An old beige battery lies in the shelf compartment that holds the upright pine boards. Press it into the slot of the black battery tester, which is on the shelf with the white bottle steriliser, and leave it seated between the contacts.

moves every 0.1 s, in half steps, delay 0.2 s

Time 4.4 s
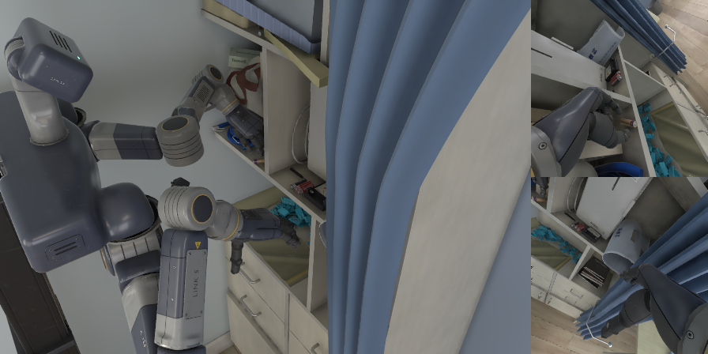C536 R496661410511599508581486557096t515488623i521606624m504606625r487607622l472604602e468669336 L489683533525595517428507569019t515477625i515430626m506456574r490460566l479461560e450636471

hold
hold
R496498499
L500502502499500504500
L504506503499502508500
R496498501 L506506503497502510500
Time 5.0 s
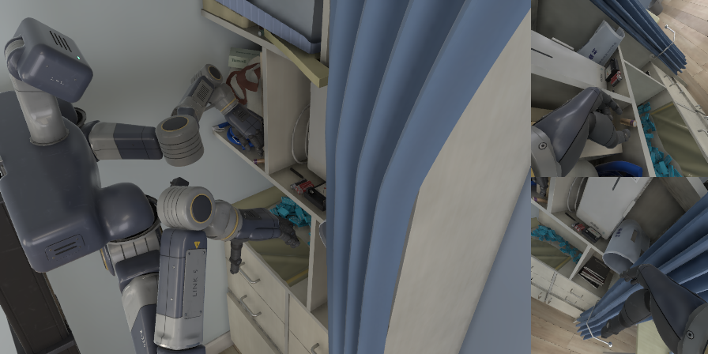C536 R496661410511599508581486558096t515488623i521606624m504606625r487607622l472604602e468669336 L489683533524596516428506569019t515477625i515430626m506456574r490460566l479461560e450636472

L506506503497502508500
L503508505497502508500
L503506505497500508500
L504506503497500508500
L504506503499502508500
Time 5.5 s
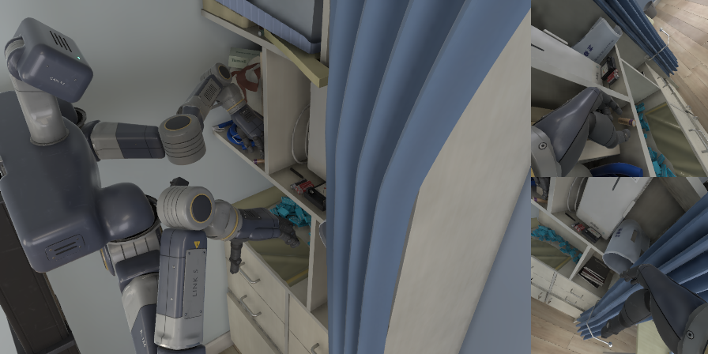C536 R496661410511599508581486557096t515488623i521606624m504606625r487607622l472604602e468669336 L491685534517598514429502570019t515477625i515430626m506456574r490460566l479461560e451637475

L502506502499502508500
L502508502
L500508502498500502500
L498508500
L496510499
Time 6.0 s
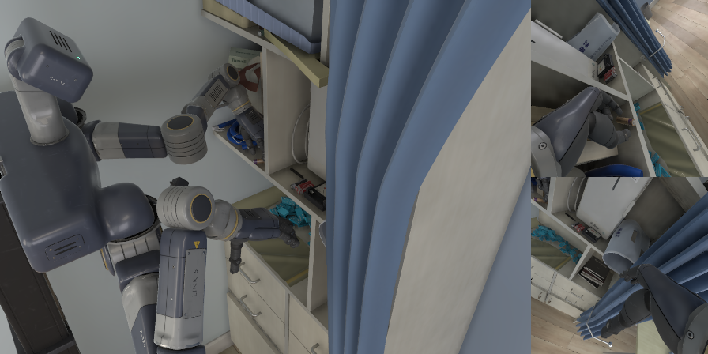C536 R496661410511599508581486557096t515488623i521606624m504606625r487607622l472604602e468669336 L492687534510599512429499571019t515477625i515430626m506456574r490460566l479461560e452638477

L496510501
L496508501
L498508500
L498510500e500500500
L496510499e500498500
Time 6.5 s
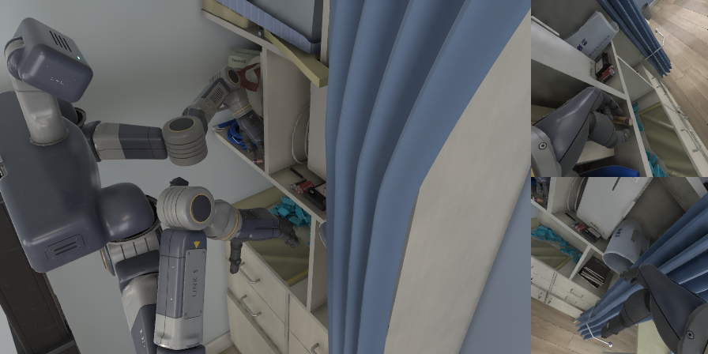C536 R496661410511599508581486557096t515488623i521606624m504606625r487607622l472604602e468669336 L492690534510599511429499571019t515477625i515430626m506456574r490460566l479461560e452640478

L496498501e500502500
Li500498500
L498500502i500499500
hold
hold
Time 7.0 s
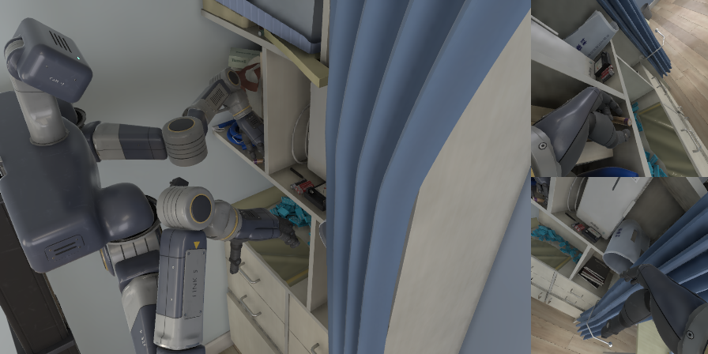C536 R496661410511599508581486557096t515488623i521606624m504606625r487607622l472604602e468669336 L492691534510599511429499571020t515477625i515429625m506456574r490460566l479461560e452640478

hold
L496500501t500497500i499501500
L496502501t501494500i500505500
Lt500494500i500505500
Lt500494500i500506500
Lt500495500i500506500
Lt500495500i500507500
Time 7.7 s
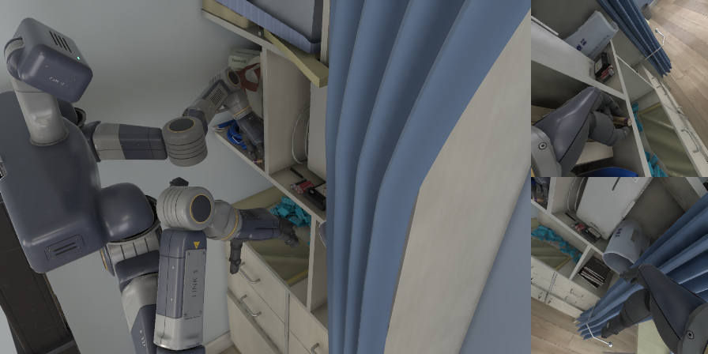C536 R496661410511599508581486557096t515488623i521606624m504606625r487607622l472604602e468669336 L492691534511599511429499571013t515472625i515432626m506456574r490460566l479461560e452640478

Lt500495500i501507500
Lt500495499i501508499
Lt500494499i501509499
Lt500498499i501504499
Lt500495498i501508497m500500499r500500499l500500499
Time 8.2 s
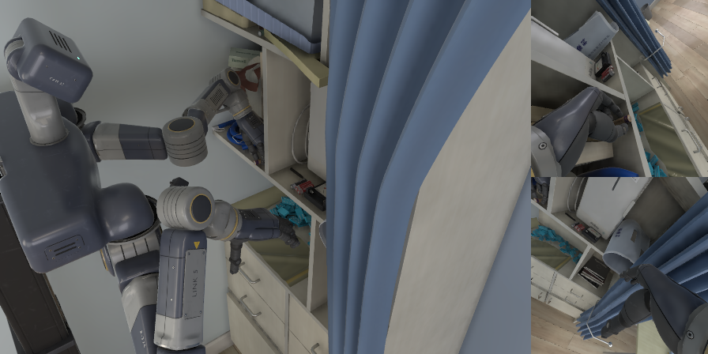C536 R496661410511599508581486557096t515488623i521606624m504606625r487607622l472604602e468669336 L493691534511599511429500571003t515465625i515438626m506456574r490460566l479461560e452640478

Lt501490497i502512496m500500497r500500497l500500497
Lt501488496i502513496
Lm500500497r500500497l501500497
Lm500500497r500500497
Lm500500497r500500497l500500498
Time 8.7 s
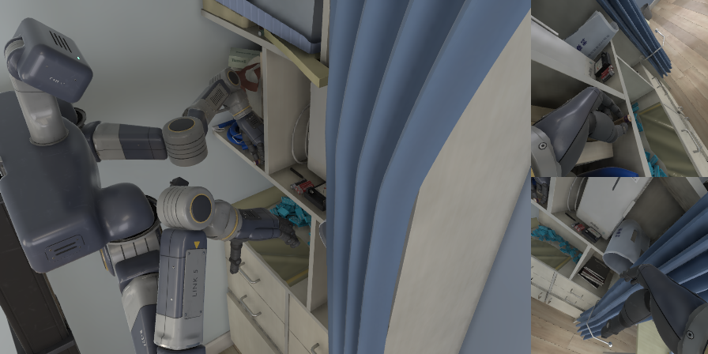C536 R496661410511599508581486557096t515488623i521606624m504606625r487607622l472604602e468669336 L492691534511599511429500571001t515464624i516440626m506456572r490460563l479460557e452640478

L496502501502500500500m500500497r500500497l500500498
L494496501502500498500
L490490499505500495500m500500497r500499497l500499498
L487480494505498491500
L481474491506494489500m500500497l500499498
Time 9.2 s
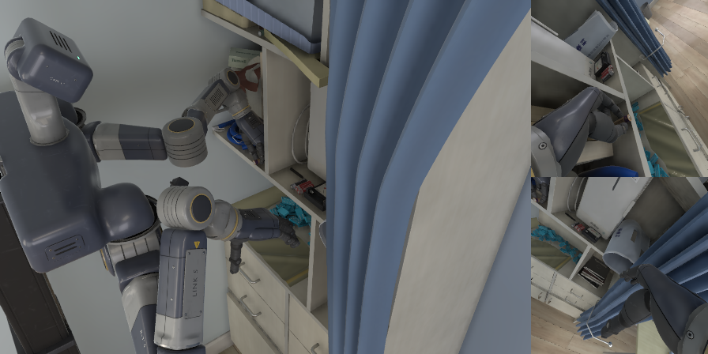C536 R496661410511599508581486557096t515488623i521606624m504606625r487607622l472604602e468669336 L492690534512598513429499571001t515464624i516440626m506456567r491460559l479460553e452640476

L476478486501486490500m500500497r499499499
L473484480495476493500
L471486477491470495500e488482460
L471486477491468495500m500499499r500499499l500499499e485478455
L469488477491468495500e484490457
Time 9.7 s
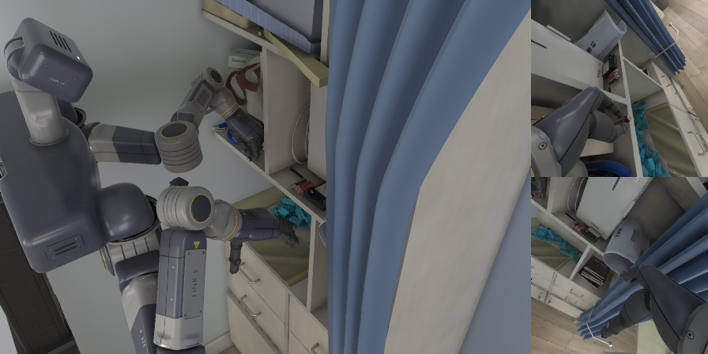C536 R496661410511599508581486557096t515488623i521606624m504606625r487607622l472604602e468669336 L487685530518597515420505560001t515464624i516440626m507456564r490458557l478459552e450638469

L469488475489468494500e485504455
L478488474491468495500e481506453
L488490472490468497500e478512446
L501494470490468497500e474518444
L509496467490468497500e470524443
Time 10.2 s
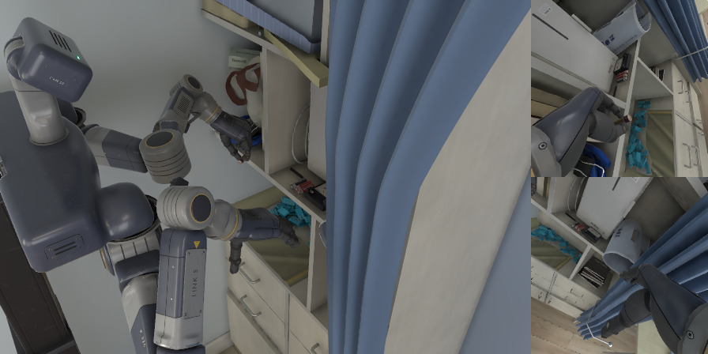C536 R496661410511599508581486558096t515488623i521606624m504606625r487607622l472604602e468669336 L481682522519598511405515528002t515464624i516440626m507455563r490458556l478458551e444637453

L515496466490468497500e468534445
L517496466490468497500
L517496466490468497500
L518498464490468497500
L518498464490468497500
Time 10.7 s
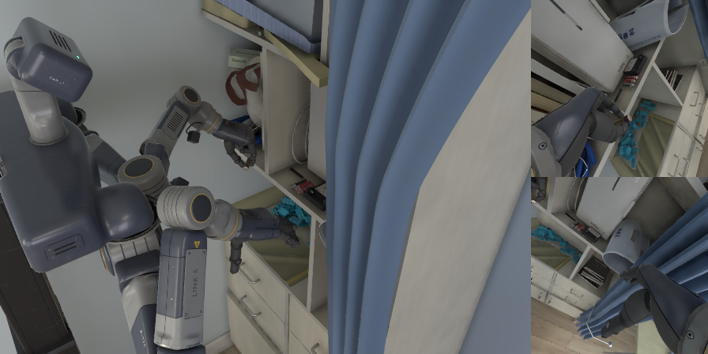C536 R496661410511599508581486557096t515488623i521606624m504606625r487607622l472604602e468669336 L485681513519598508402519500002t515464624i516440626m507455563r490458556l478458551e437642441

L519498466490466497500e454522457
L525498465490466497500e459536463
L536496463490468497500e464528470
L553498459492468497500
L569498458493468495500
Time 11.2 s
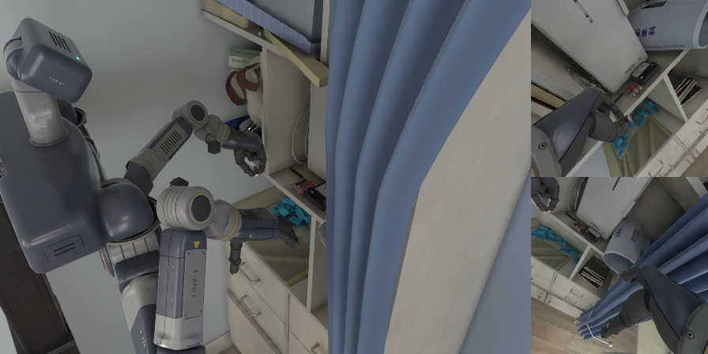C536 R496661410511599508581486557096t515488623i521606624m504606625r487607622l472604602e468669336 L492681503519598505408520467002t515464624i516440626m507455563r490458556l478458551e425648428

L577496457493468493500
L581496458493468493500
L579498459493470495500
L574498463495472495500e523514520
L561498471495476495500e523506520
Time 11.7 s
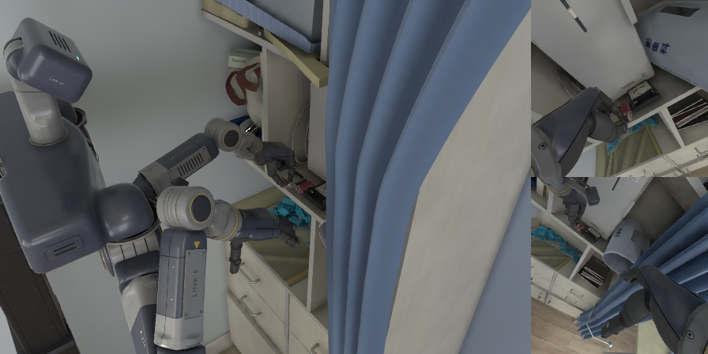C536 R496661410511599508581486557096t515488623i521606624m504606625r487607622l472604602e468669336 L515680490522597505424520438002t515464624i516440626m507455563r490458556l478458551e423654427

L544498476495482495500
L527498484497486495500
L516498490498492498500
L507498495
L500498500498500498500
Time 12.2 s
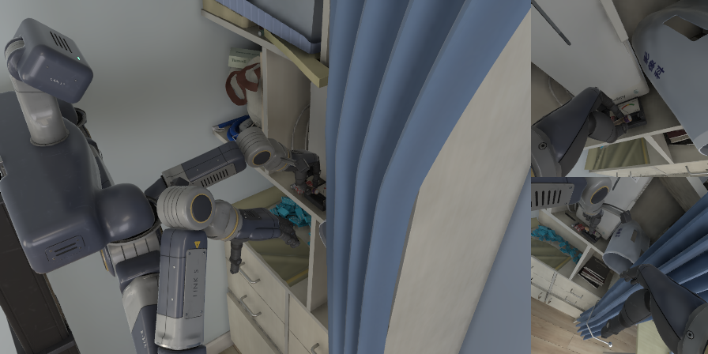C536 R496661410511599508581486557096t515488623i521606624m504606625r487607622l472604602e468669336 L527680484524597506435520427002t515464624i516440626m507455563r490458556l478458551e427655431

hold
hold
hold
L508502503
L517508507
L519512507
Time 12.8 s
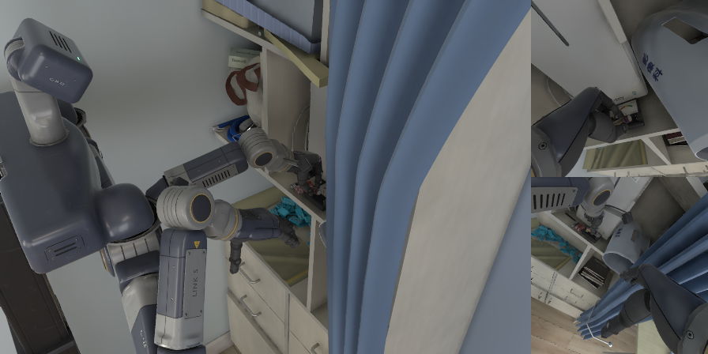C536 R496661410511599508581486557096t515488623i521606624m504606625r487607622l472604602e468669336 L528680484524597505435520426002t515464624i516440626m507455563r490458556l478458551e429655432

L515514506500502500500
L507512505
L499512506
L495510503
L496506501
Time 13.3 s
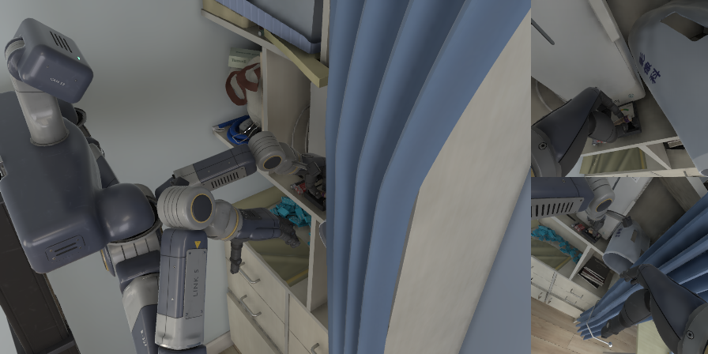C536 R496661410511599508581486558096t515488623i521606624m504606625r487607622l472604602e468669336 L533683485524597505435520427002t515464624i516440626m507455563r490458556l478458551e431657435

hold
hold
hold
Lt501495498i501506498
Lt500501500i500501500
Lt500501500i500498500
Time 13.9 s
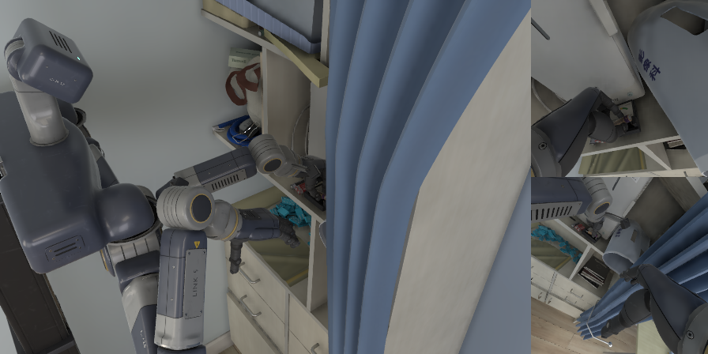C536 R496661410511599508581486557096t515488623i521606624m504606625r487607622l472604602e468669336 L533685486524597505435520427002t515464624i516440626m507455563r490458556l478458551e431658435

Lt500502500i500497500
Lt500503500i500496500
Lt500508500i499492500m500500502r500501502l500501501
Lt500516500i500486499m500499504r500503503l501503503
Lt500522500i500480499m500501504r500501506l500501504
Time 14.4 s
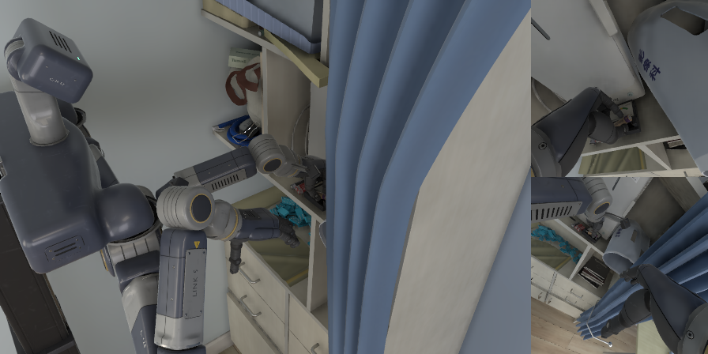C536 R496661410511599508581486557096t515488623i521606624m504606625r487607622l472604602e468669336 L533685486524597505435520427006t515467624i516437626m507455563r490458556l478458551e431658435

Lt500521500i500480500m500502508r500501504l500501503
Lm500502507r500500503l500499504
Lr500500502l501501504
Lm500500502r500500502l501501504
Lr500500502
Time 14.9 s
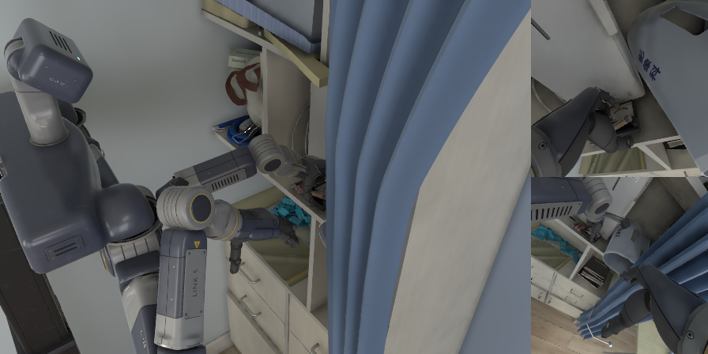C536 R496661410511599508581486557096t515488623i521606624m504606625r487607622l472604602e468669336 L533685486524597505435520427044t515493624i515412626m507457572r490460562l478460556e431658435

Lr500500502
L496496501m500500501r500500502
L496494501
L494488501
L490478500
L490476500502504498500e495488493
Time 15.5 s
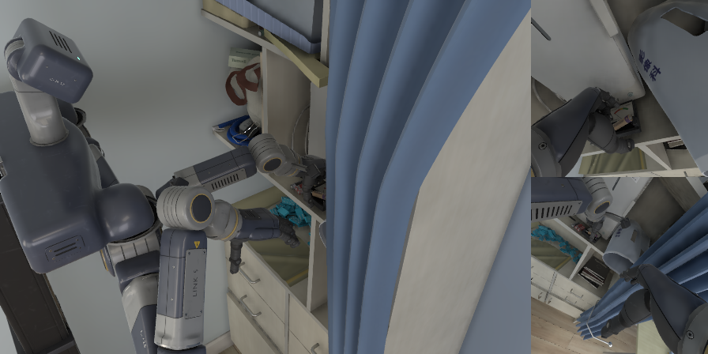C536 R496661410511599508581486557096t515488623i521606624m504606625r487607622l472604602e468669336 L533685486524597505435520427047t515496624i515411626m507457574r490460566l479461559e431658435

L490482500508512499500e493490491
L492488499512520498500e488498488
L492496499517526496500e488506488
L492500501519530497500e486508488
L492498501519530497500e486504488
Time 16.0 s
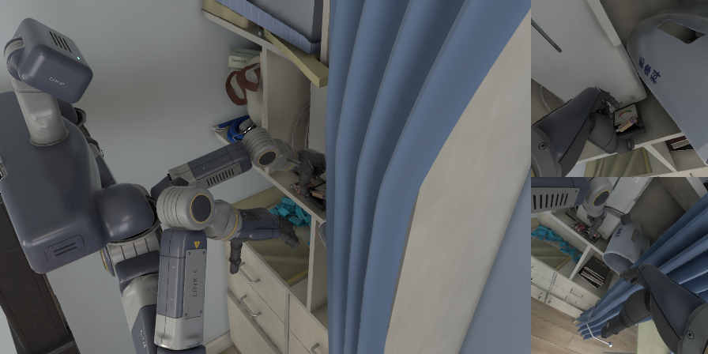C536 R496661410511599508581486557096t515488623i521606624m504606625r487607622l472604602e468669336 L531680486526596508429525434047t515496624i515411626m507457574r490460566l479461560e429655433

L492498501519530497500e489500490
L492498501521530497500e491504493
L492498501521530497500e493506495
L492500501521530497500e494510497
L492500501521530497500e496514499
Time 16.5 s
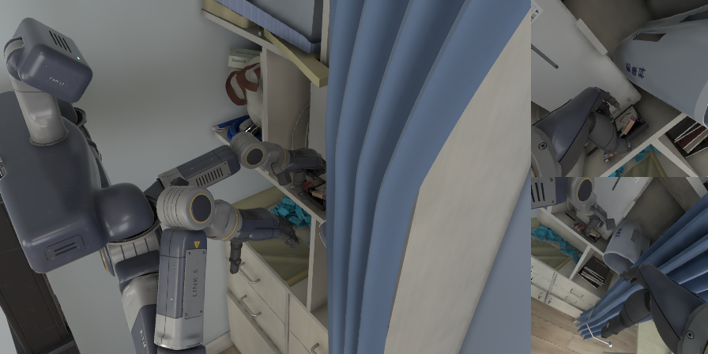C536 R496661410511599508581486557096t515488623i521606624m504606625r487607622l472604602e468669336 L530680486532593517415536462047t515496624i515411626m507457574r490460566l479461560e425657430

L492500501518530499500
L492498501518530499500
L491498503521532497500
L491498503521532497500
L493500503519530497500
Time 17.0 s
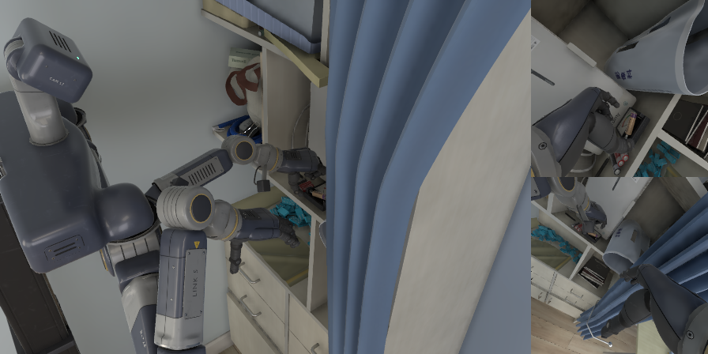C536 R496661410511599508581486557096t515488623i521606624m504606625r487607622l472604602e468669336 L529680486540588524409542495047t515496624i515411626m507457574r490460566l479461560e425661430

L494498501519530497500e509524518
L492498501519530497500
L492498501519530497500
L492500501519530497500
L491500503519532497500
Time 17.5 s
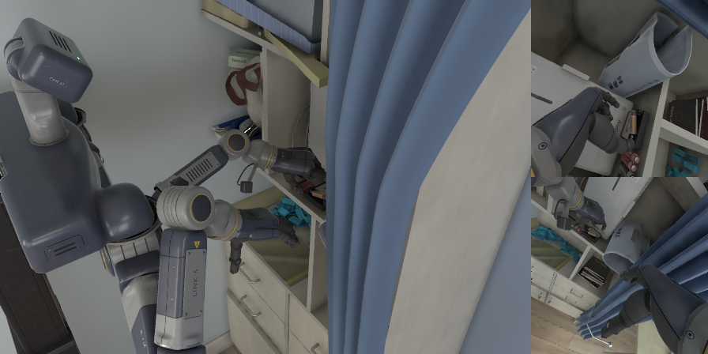C536 R496661410511599508581486557096t515488623i521606624m504606625r487607622l472604602e468669336 L528680487551582527416542533047t515496624i515411626m507457574r490460566l479461560e427671436

L491500503519532497500e516512525
L493500503519530497500
L493498503519530497500
L491498503518528499500
L493500503514522498500
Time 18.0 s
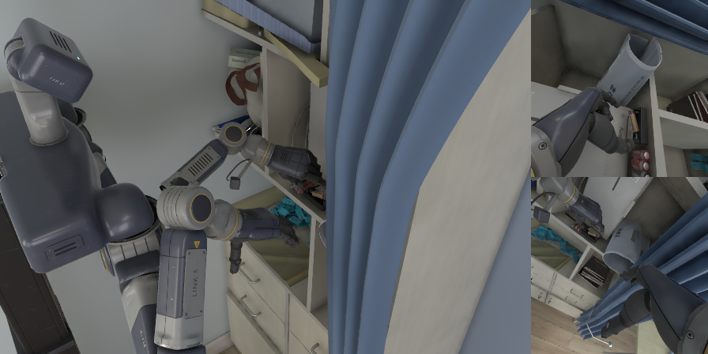C536 R496661410511599508581486557096t515488623i521606624m504606625r487607622l472604602e468669336 L528679487561575525429536561047t515496624i515411626m507457574r490460566l479461560e430675442

L494500501510518500500
L494498501508514499500
L496498501504508499500
hold
hold
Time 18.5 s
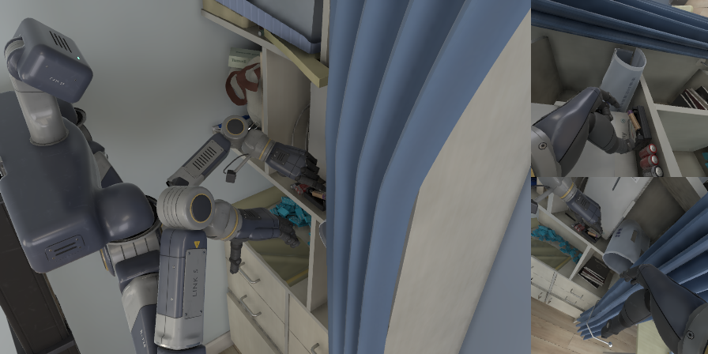C536 R496661410511599508581486557096t515488623i521606624m504606625r487607622l472604602e468669336 L527679487566571522444528578047t515496624i515411626m507457574r490460566l479461560e434677447

hold
L501504504
L507510509
L508514511
L507514509e503498505
L504514503
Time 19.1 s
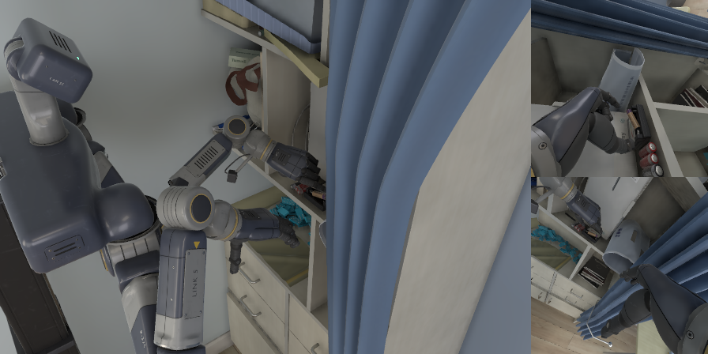C536 R496661410511599508581486557096t515488623i521606624m504606625r487607622l472604602e468669336 L528681488567571522445528579047t515496624i515411626m507457574r490460566l479461560e434678449

L501512496
L499508492
L501504494
hold
hold
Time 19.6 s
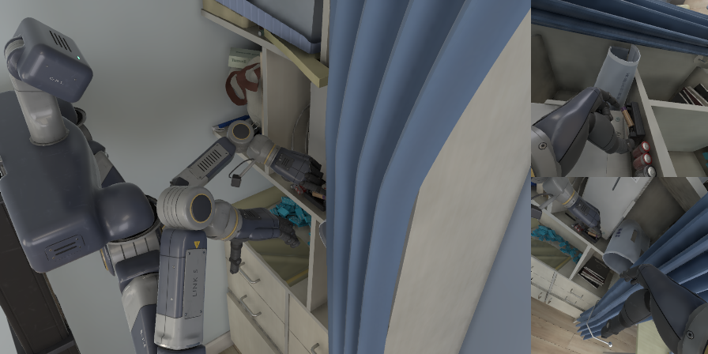C536 R496661410511599508581486557096t515488623i521606624m504606625r487607622l472604602e468669336 L530684488567571522445528579047t515496624i515411626m507457574r490460566l479461560e434679449

hold
L496498499
Lt500495500i500503500
Lt500494500
Li500504500
Lt500495500i500504500
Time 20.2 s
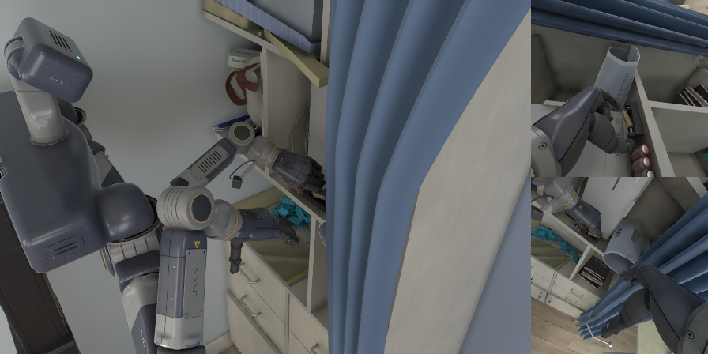C536 R496661410511599508581486557096t515488623i521606624m504606625r487607622l472604602e468669336 L530685488567571522445528579046t515495624i515411626m507457574r490460566l479461560e434679449

Lt500495500i500504500
Li500504500
Lt499497500i500504500
Lt500499500i500502500
Lt500494500i500507500m500500498r500500499l500500499
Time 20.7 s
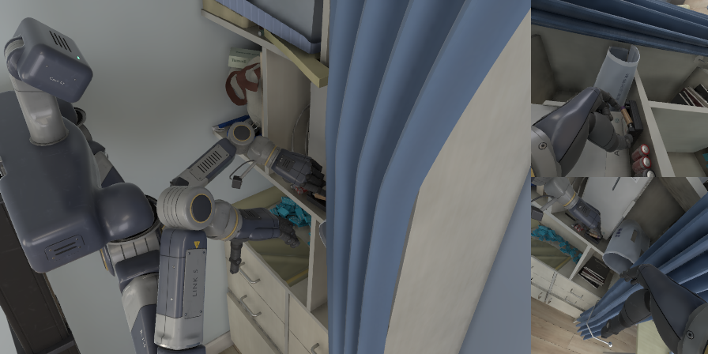C536 R496661410511599508581486557096t515488623i521606624m504606625r487607622l472604602e468669336 L530685488567571522445528579036t515488624i515417626m507457574r490460566l479461560e434679449

Lt501487499i501513499m500500497r500500497l500500497
Lt501483498i502517498m500500497l501500497
Lm500500497r500500497l501499497
Lt501482497i502519497m500500497r500500497l501499497
Lm500500497r500500497
Lm500500497r500500497l500500498
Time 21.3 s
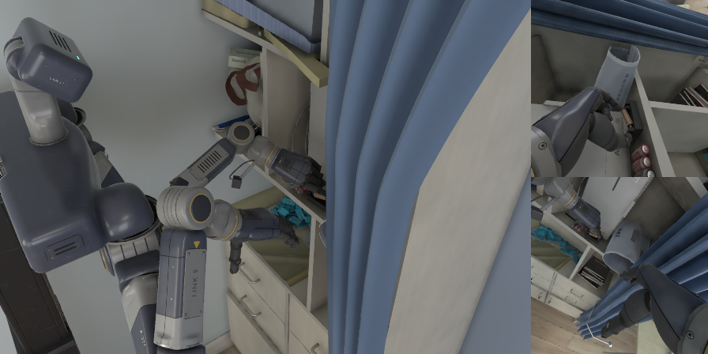C536 R496661410511599508581486557096t515488623i521606624m504606625r487607622l472604602e468669336 L530685488567571522445528579032t515485624i515419626m507457570r490460562l479460555e434679449

Lm500500497r500499497l500500498
Lm500500497l500500498
Lm500500497r500499498l500499498
Lr499499498
Lm500499498l500499499
Lr499499499l500499499
Lm500499499r500498499
hold
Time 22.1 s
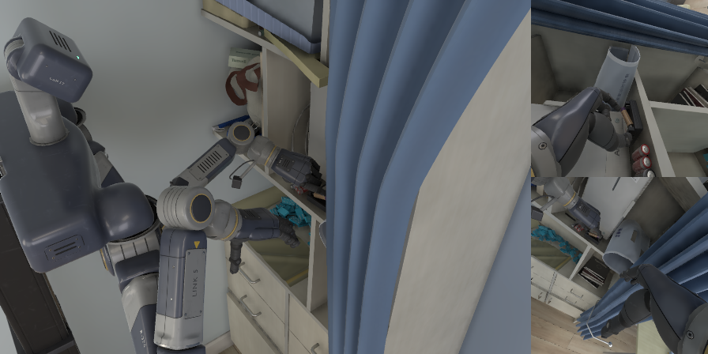C536 R496661410511599508581486557096t515488623i521606624m504606625r487607622l472604602e468669336 L530685488567571522445528579032t515484624i515419625m507456563r490459556l478459551e434679449

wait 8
Lt500484497
hold
hold
Lt500484498
hold
hold
hold
hold
hold
hold
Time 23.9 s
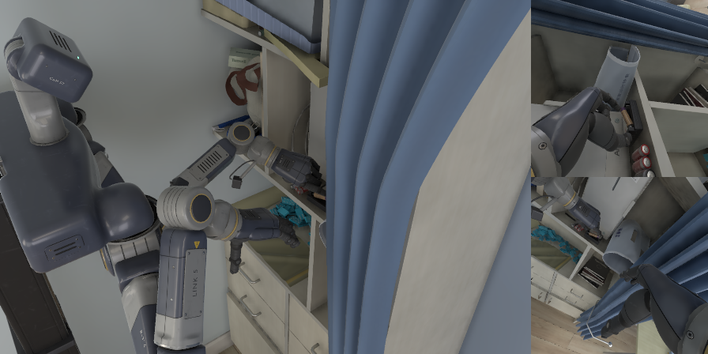C536 R496661410511599508581486557096t515488623i521606624m504606625r487607622l472604602e468669336 L530685488567571522445528579032t515484624i515419625m507455563r490457556l478458551e434679449

hold
hold
Lt501484497
hold
hold
hold
hold
Lt501484498
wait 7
L498500500507500505500
L498502498513500508500
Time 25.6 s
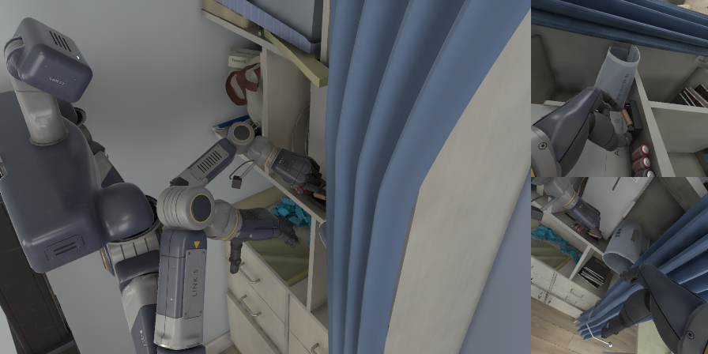C536 R496661410511599508581486557096t515488623i521606624m504606625r487607622l472604602e468669336 L530685488567571522445528579032t515484624i515419625m507455563r490457556l478458551e434679449

L498504498515500510500
L498504498516500513500
L498506500516500513500
L498506500515500510500
L498510502513500510500e502494498
